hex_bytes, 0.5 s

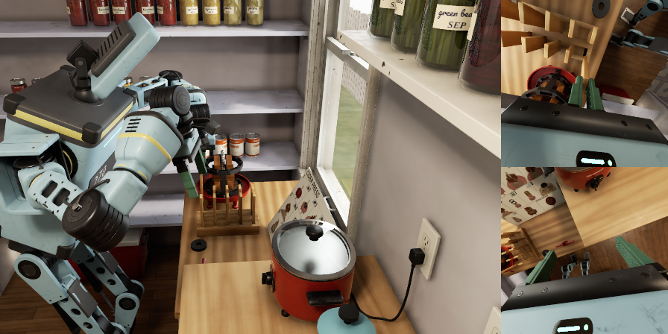R -125 515 923, 26 97 -2, -7 0 -100, 110. L -182 748 1459, -1 100 -1, -99 -1 -13, 9. Base. Camera 1004, 0 46 89, 100 -1 0

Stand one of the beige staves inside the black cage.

8008008008008008000003FC78047E7EF83461DFED800800800
